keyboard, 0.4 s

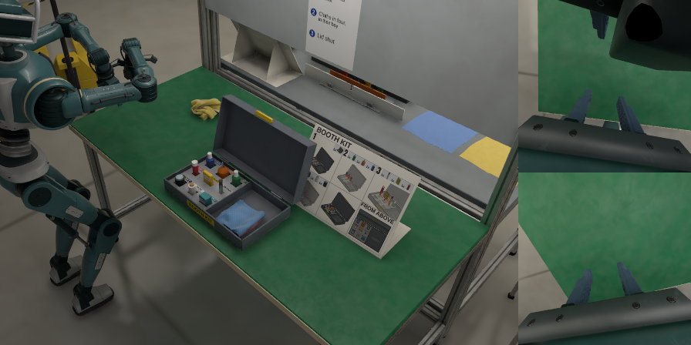R -501 1134 1848, -2 100 0, 63 1 -77, 45. L -580 1136 1784, 12 99 11, 65 1 -76, 45. Base. Camera 2094, 1 65 76, 100 -1 0

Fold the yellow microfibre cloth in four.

R> d17 f1 i2 l2
